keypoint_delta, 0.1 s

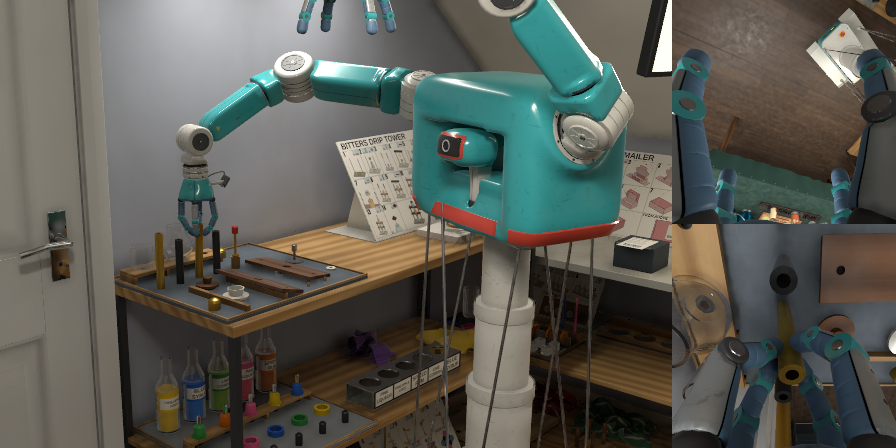R -322 509 2014, 0 100 0, 5 0 -100, 11, tips 0 -10 122, 16 0 123, 0 15 123, -10 0 123. L 17 27 1340, 0 100 0, -45 0 89, 126, tips 0 73 123, 73 0 123, 0 -73 123, -73 0 123. Base. Camera 1493, 0 24 97, 100 0 0

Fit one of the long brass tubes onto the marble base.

R501476499501500489500500512t500507496i488500494m500487494r510500495 B500500500
